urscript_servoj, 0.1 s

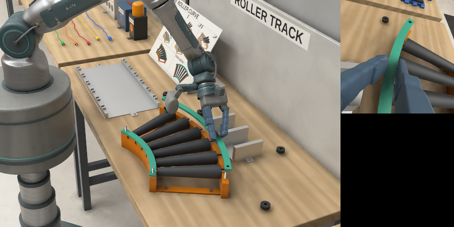R joints 41 54 92 -72 47 -47, 402 -554 961, -31 -65 -69, -90 43 0, 18. Torso joints 295. Base. Camera -552 -1433 1838, 56 64 -52, 77 -64 3
servoj([0.7188, 0.9495, 1.6012, -1.2541, 0.8182, -0.8251])
rq_move(203)
set_torso([0.295])
set_base([0.000, 0.000, 0.0000])

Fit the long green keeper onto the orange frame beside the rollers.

servoj([0.7198, 0.9532, 1.6034, -1.2536, 0.8177, -0.8217])
rq_move(254)
set_base([0.000, 0.000, 0.0001])
